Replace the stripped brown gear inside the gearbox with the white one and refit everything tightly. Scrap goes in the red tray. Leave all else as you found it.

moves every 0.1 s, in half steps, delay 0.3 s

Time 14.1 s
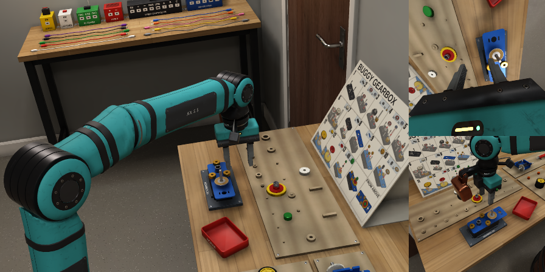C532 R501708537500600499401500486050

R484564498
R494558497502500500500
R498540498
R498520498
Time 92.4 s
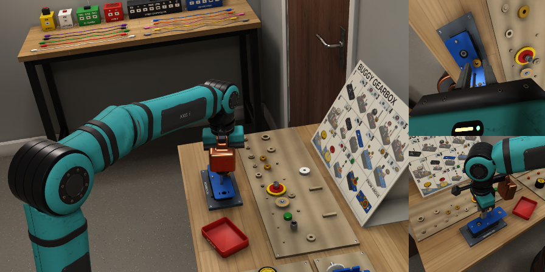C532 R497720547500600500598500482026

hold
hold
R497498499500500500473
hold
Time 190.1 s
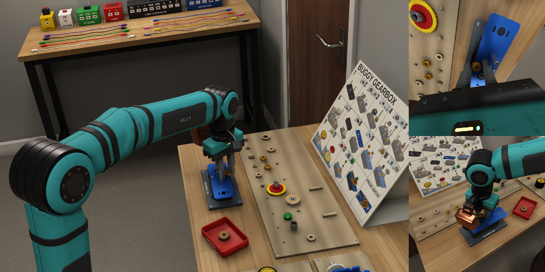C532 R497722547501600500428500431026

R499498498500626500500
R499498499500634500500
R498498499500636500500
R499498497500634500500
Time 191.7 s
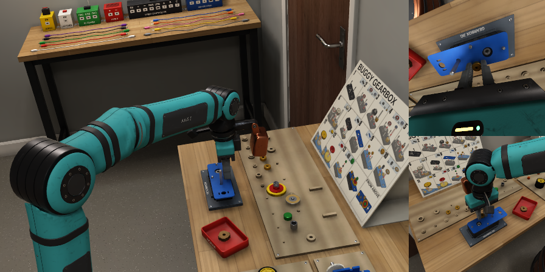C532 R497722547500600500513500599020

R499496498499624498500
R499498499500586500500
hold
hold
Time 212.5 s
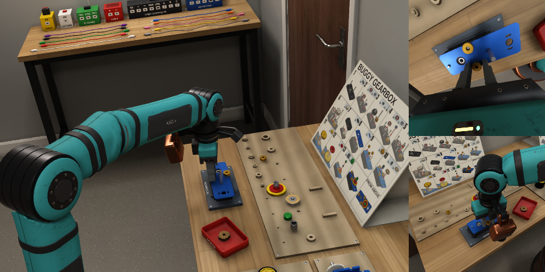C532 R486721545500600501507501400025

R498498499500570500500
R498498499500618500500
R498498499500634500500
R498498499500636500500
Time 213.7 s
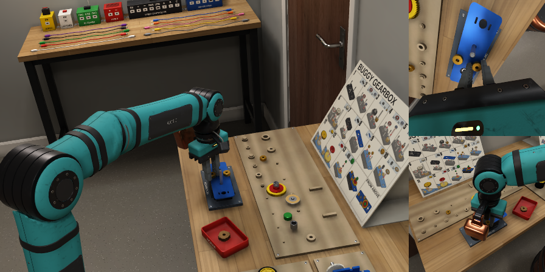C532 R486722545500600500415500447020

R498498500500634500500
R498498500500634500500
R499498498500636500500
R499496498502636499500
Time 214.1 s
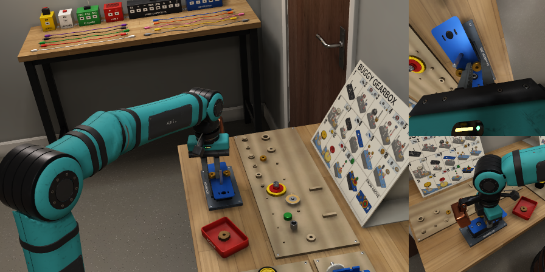C532 R486722545500600500401500516020

R499496499501636499500
R498498499500636500500
R498498499500636500500
R498498500500636500500
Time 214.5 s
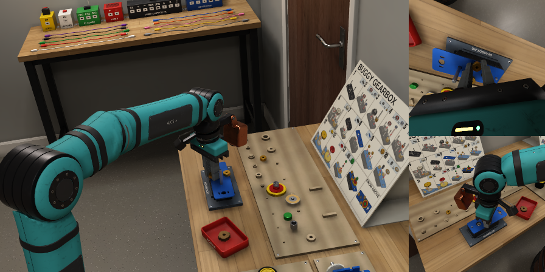C532 R486722545500600500443500582020

R500498498500636500500
R500498498500636500500
R499498498500636500500
R499498498500636500500
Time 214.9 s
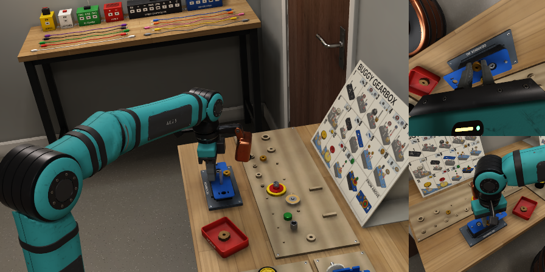C532 R486722546500600500521500598020

R499498499500634500500
R498498499500634500500
R498498499500632500500
R498498498500600500500
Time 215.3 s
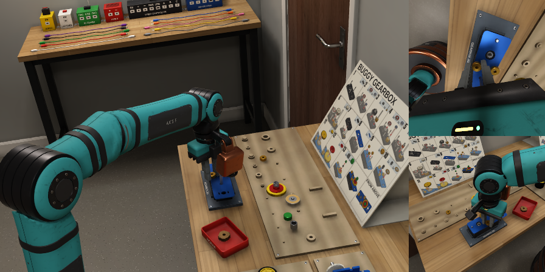C532 R486722546501600500585499552020

R498496498500556500500
hold
hold
hold
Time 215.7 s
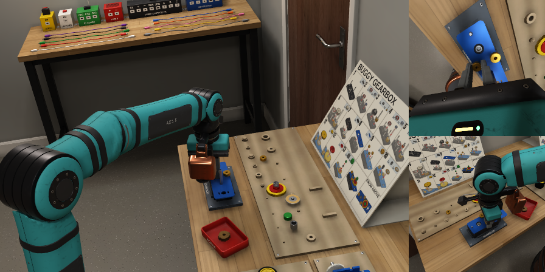C532 R486722546501600500597499475020

hold
R499496498500456500510
R499496498500410500506
R500498498500376500500
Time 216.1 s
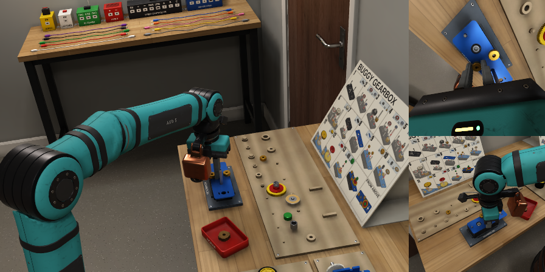C532 R486722546501600500596499471020

R498498500500366500500
R498498500500364500500
R498498499500364500500
R499498497500364500500
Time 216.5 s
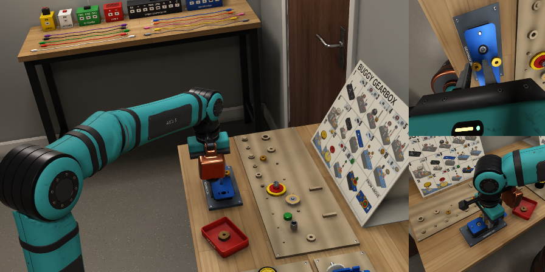C532 R486722545500600500595500531026

R499498499500366500500
R499498498500366500500
R499498498500364500500
R500498498500364500500
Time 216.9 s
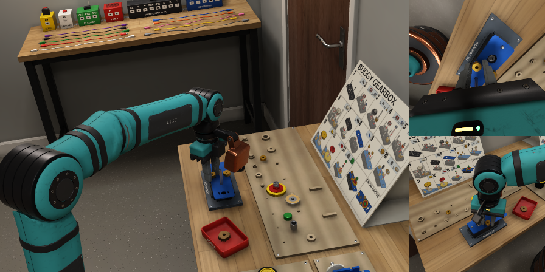C532 R486722546500600500543500590026

R498498498500364500500
R498496498502364500500
R498496499502364501500
R498496499500364500500
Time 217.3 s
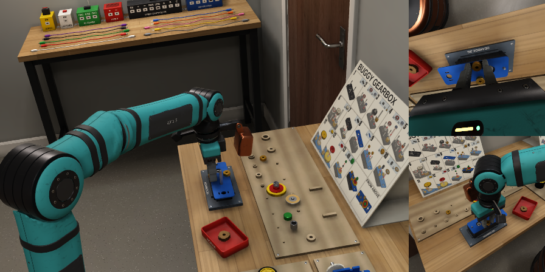C532 R486722546500600499474501596026

R499498499500366500500
R499498498500366500500
R499498498500364500500
R500498498500364500500
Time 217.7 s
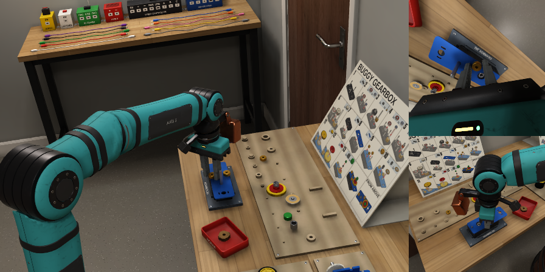C532 R486722546500600500412500547026

R500498498500364500500
R498498498500364500500
R498498499500364500500
R498498499500364500500
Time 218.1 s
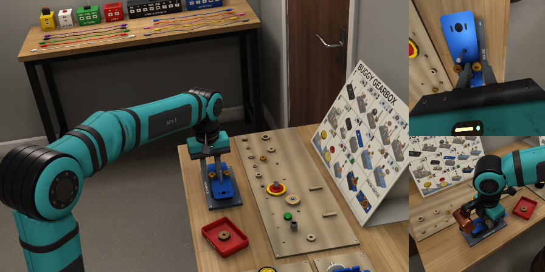C532 R486722546501600500405500469026

R499498499499364501500
R499498498498366501500
R499498498498366501500
R500498500500364500500
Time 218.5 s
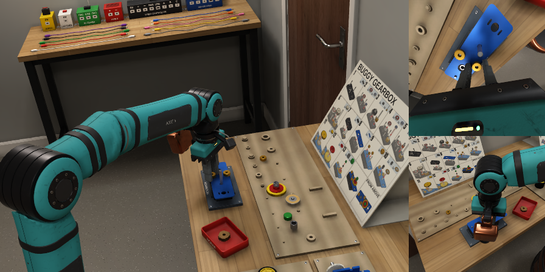C532 R486722546501600500458501409026

R500498500500364500500
R498498499500404500474
R498498499500490500500
R498498499500570500500
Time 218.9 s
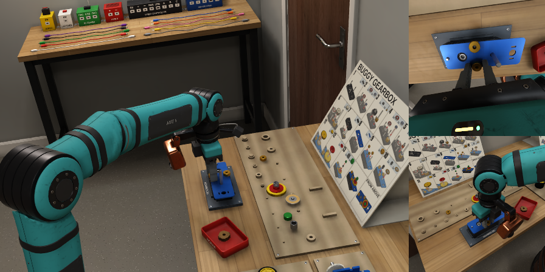C532 R486722546500600500546500411026

R498498499500618500500
R498498499500634500500
R499498497500636500500
R498498498500636500500
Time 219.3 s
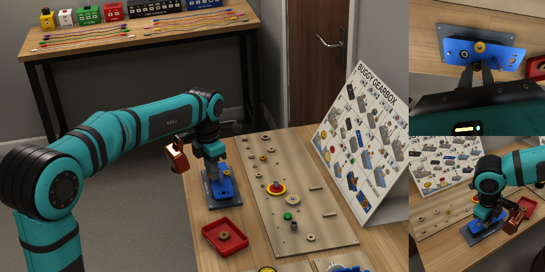C532 R486722546500600500539500408020

R498498498502636500500
R497498499502636499500
R497498499502636499500
R497498500502636499500
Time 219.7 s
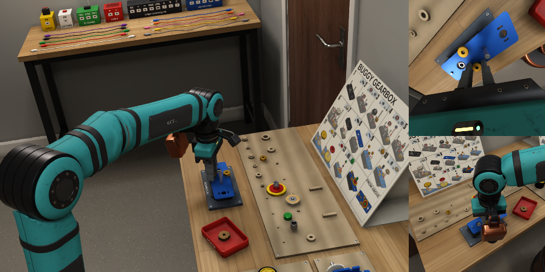C532 R486722545500600500460500408020

R498498499501636498500
R498498499500634500500
R498498500502634500500
R498498500502636500500
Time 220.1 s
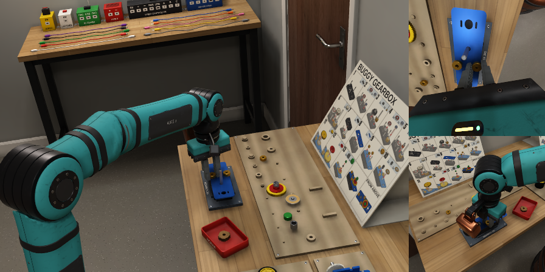C532 R486722545500600500403500476020

R498498500502636500500
R500498500500636500500
R500496500500636500500
R499498499500636500500
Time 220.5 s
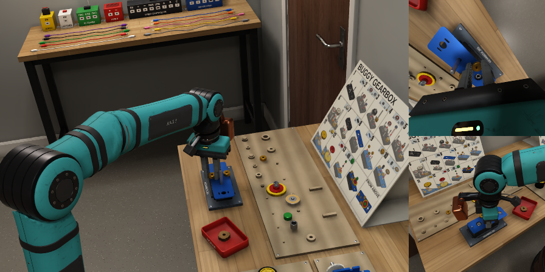C532 R486722545500600500415500553020

R498498499500636500500
R498498499500636500500
R500498498500636500500
R500498498500636500500
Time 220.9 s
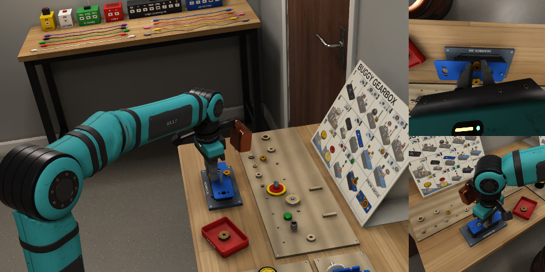C532 R486722545500600500480500598020

R500498498500634500500
R499498498500634500500
R499498498500636500500
R499498499500636500500
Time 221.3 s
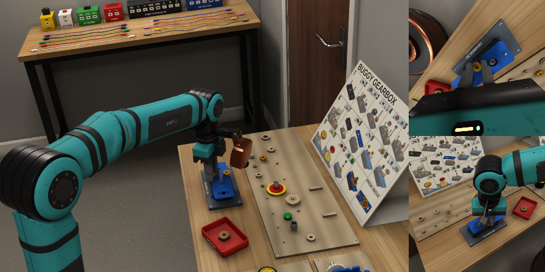C532 R486722546500600500549500587020

R499498497500636500500
R499498497500632500500
R498498498500600500500
R498496498500556500500
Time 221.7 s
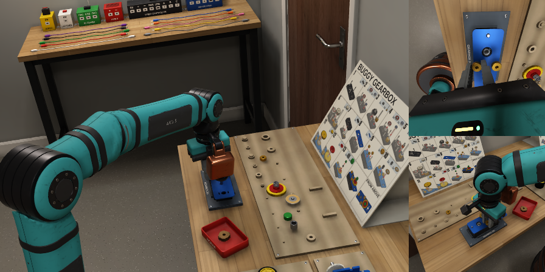C532 R486722546500600500599499515020

hold
hold
hold
hold
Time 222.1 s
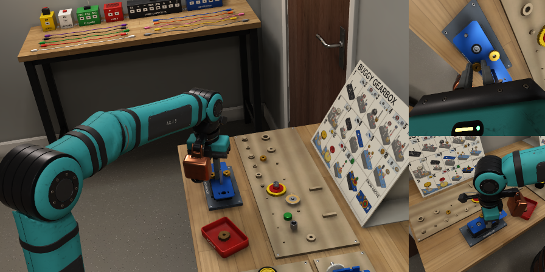C532 R486722546501600500596499472020

R499496498500456500510
R499496498500410500506
R500496498500376500500
R498498498500366500500
R498500498498366500500
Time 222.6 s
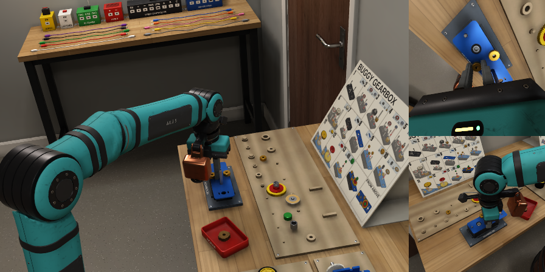C532 R486722546501600500597500476021

R498498499498364499500
R498498499500364500500
R498498499500364500500
R499498498502366499500
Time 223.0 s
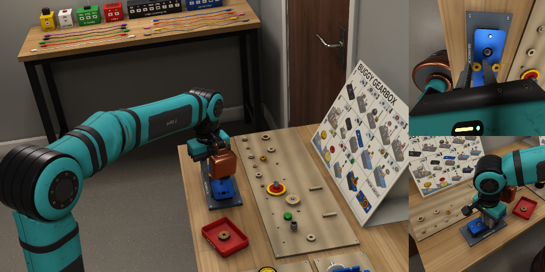C532 R486722545500600500582500558026

R499498498502366499500
R500496498500364500500
R500498498500364500500
R498498498500364500500
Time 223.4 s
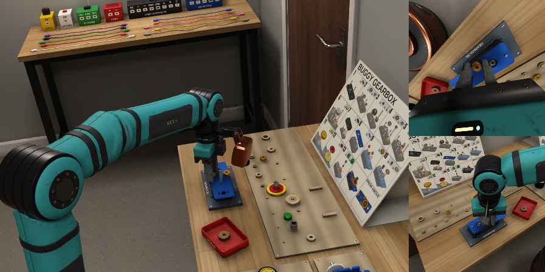C532 R486722546500600500514500599026

R498498499500366500500
R498496499500366500500
R499498499500366500500
R499498498500364500500
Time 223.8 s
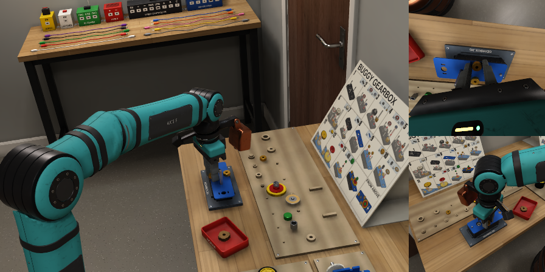C532 R486722545500600500446500584026

R499498498500364500500
R500496498500364500500
R500498498500364500500
R498498498500366500500
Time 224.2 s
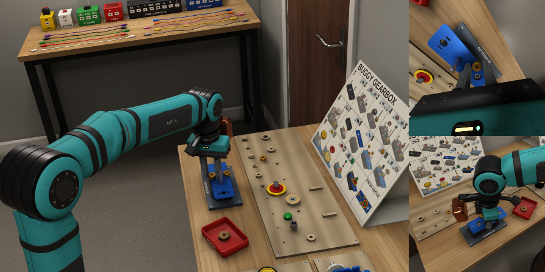C532 R486722545501600500400501510026

R498498499499366502500
R498498499499374502474
R499498499500444500500
R499498498500532500500
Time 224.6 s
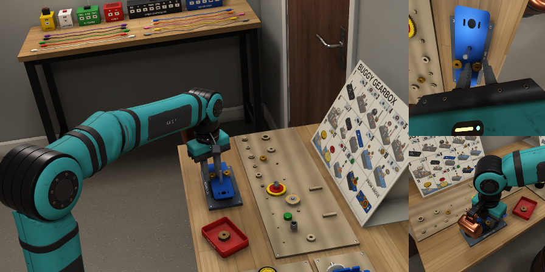C532 R486722545501600500418501442026

R499498498500600500500
R499498498500628500500
R499498498500634500500
R498498499500634500500
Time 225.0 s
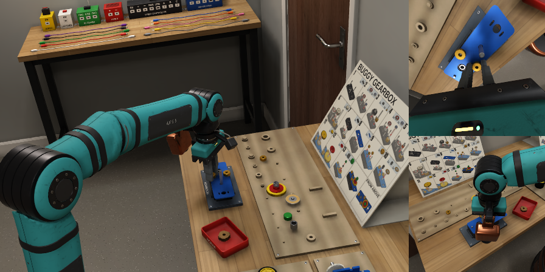C532 R486722545501600500448500415019

R498498499500634500500
R499498498502634500500
R498498498502634498500
R500498498502634500500
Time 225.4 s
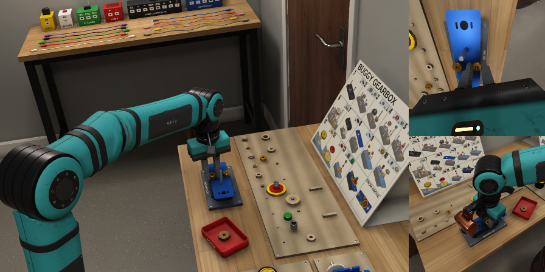C532 R486722545500600500401500485019

R499498498500634500500
R499498498500634500500
R499498499500634500500
R498498499500634500500
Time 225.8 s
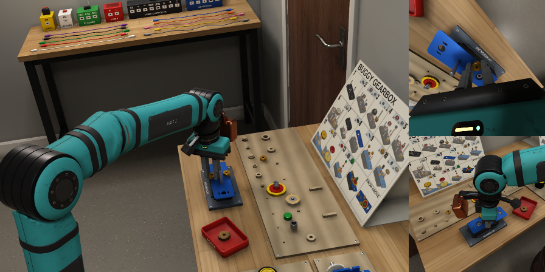C532 R486722545500600501415500553019

R498498499500634500500
R498498498500634500500
R498498498500634500500
R500498498500634500500
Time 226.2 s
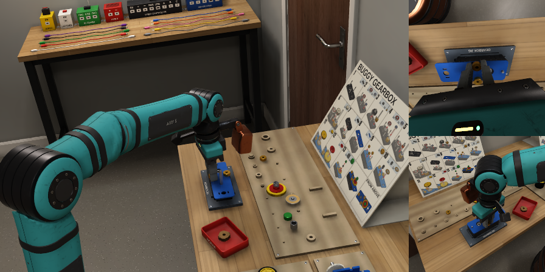C532 R486722545500600500489500599019

R499498498500636500500
R499498498500626500500
R499498499499586501500
R498498499499544502500
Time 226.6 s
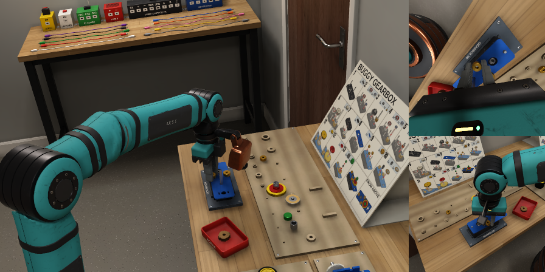C532 R486722545501600501555499584020

hold
hold
hold
R498498499500500500510
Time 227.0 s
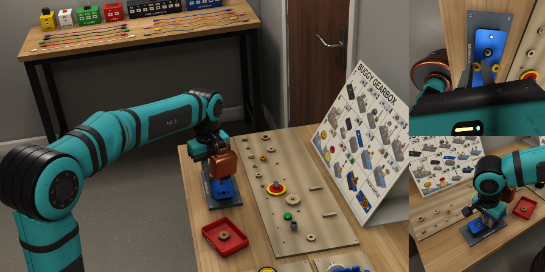C532 R486722545500600500591500541020

R498498499500500500507
hold
R499486497500488500500
R499472497500470500500
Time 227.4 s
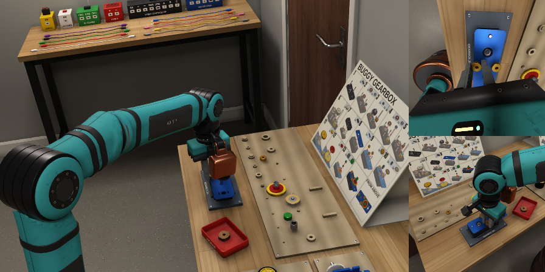C532 R486722545500600500592500540029

R498446499501438498500
R500422500501408498500
R505422503500400500500
R515440510500410500503
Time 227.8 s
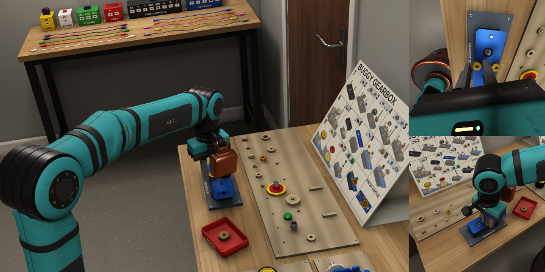C532 R486721545500600499589500545027

R532474526500412500500
R551502543500400500500
R568520554500384500500
R576530561500374500500
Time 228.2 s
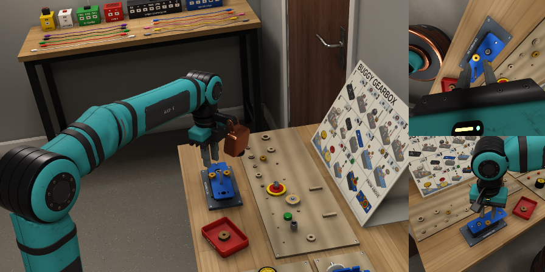C532 R487709546500600500554500584027

R577532560500370500500
R575532560500370500500
R574536561500370500500
R574538561502370501500
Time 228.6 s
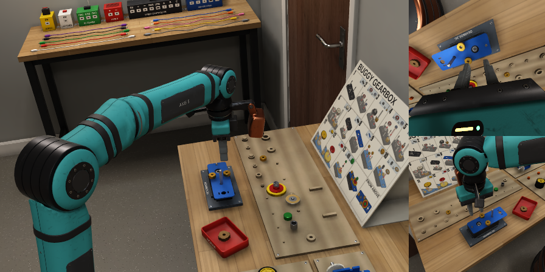C532 R498711555500600500492500600030

R573540560503370500500
R569540556502374499500
R562536550502386499500
R551530540500408500500
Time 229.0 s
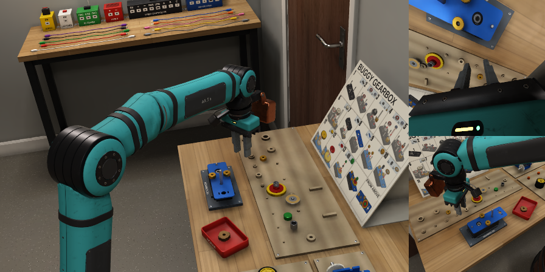C532 R513718567500600499418500557030

R537520529500436500500
R518508516500464500500
hold
hold
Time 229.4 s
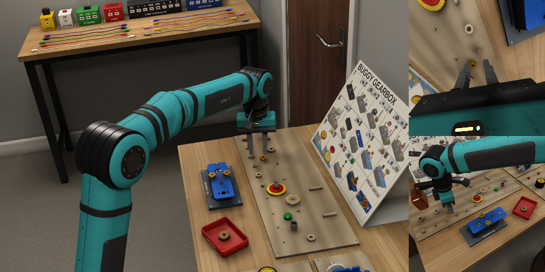C532 R523725575500600500400500497030

hold
hold
R498510500
R498524500
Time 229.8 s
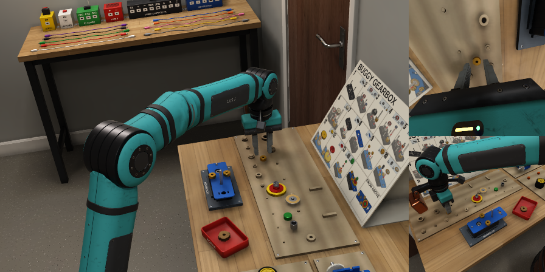C532 R525725577500600500401500486030

R498534500
R498534500
R498522498
R498510498
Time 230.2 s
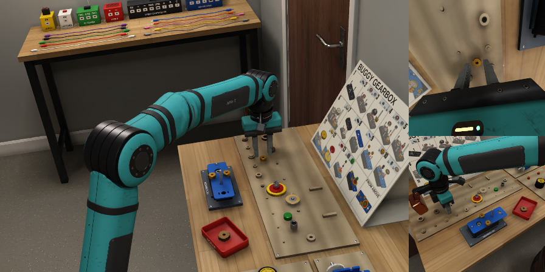C532 R525728577500600500401500486030

hold
hold
hold
R498498500500500498470
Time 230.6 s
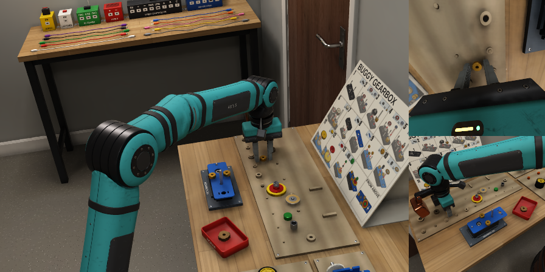C532 R525732577500600500401500486030

hold
hold
hold
R496488499502498500500
R492474497502496500500
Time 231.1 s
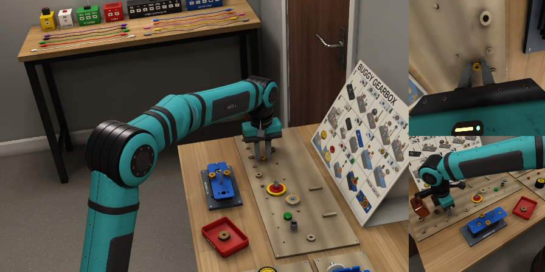C532 R525732577501600500401501486019

R481456491500472500500
R464446483500430500500
R446444476500390500500
R434448471500370500500
R426454468498364499500
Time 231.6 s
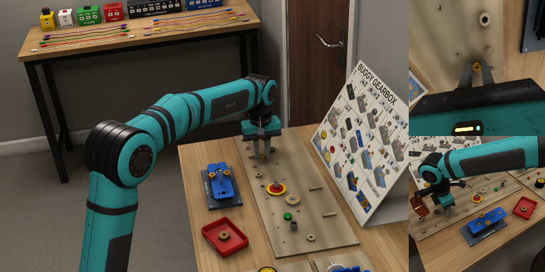C532 R524729576500600500402500482019

R424462467497364500500
R420468465498364501500
R421474465498362501500
R419484463500364500500
